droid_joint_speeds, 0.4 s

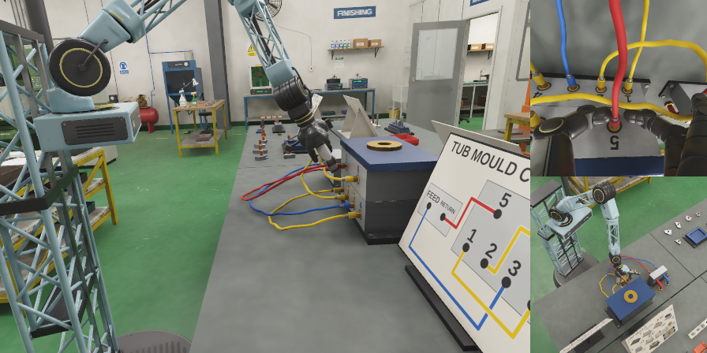R joints -18 48 -25 117 -49 -17 -20, 758 -45 147, 47 -5 -88, 22 97 6, 16, tips 0 -22 157, 30 119 162, 0 17 158, -30 122 159. Torso joints 700. Camera 259 -1000 457, 26 92 -30, 96 -29 -5

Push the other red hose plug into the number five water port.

[-0.01, -0.02, 0.00, 0.02, 0.00, 0.00, 0.00, 0.88, 0.000, -0.002, 0.004, 0.000, 0.012, -0.011, 0.000, 0.008, 0.005, 0.000, 0.006, -0.007, 0.000]
